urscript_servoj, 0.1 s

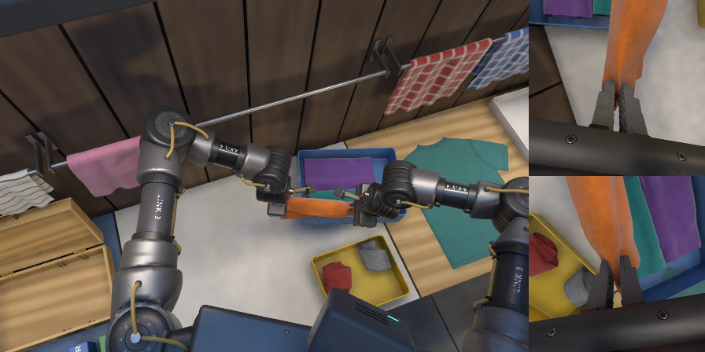R joints 85 22 -106 108 -65 -22 78, 506 -108 227, 23 14 -96, 97 7 24, 10. L joints 90 17 -112 110 -63 -22 94, 491 97 228, 24 -10 -96, -97 -7 -24, 8. Torso joints 882. Camera 82 76 1284, 41 8 -91, 19 -98 0
servoj([1.4897, 0.3772, -1.8439, 1.8799, -1.1344, -0.3808, 1.3595]) # right
rq_move(233) # right
servoj([1.5629, 0.2963, -1.9626, 1.9285, -1.0991, -0.3918, 1.6407]) # left
rq_move(237) # left
set_torso([0.882])

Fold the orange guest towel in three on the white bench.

servoj([1.4902, 0.3734, -1.8437, 1.8785, -1.1366, -0.3816, 1.3653]) # right
rq_move(242) # right
servoj([1.5635, 0.3001, -1.9629, 1.9305, -1.0979, -0.3923, 1.6364]) # left
rq_move(243) # left
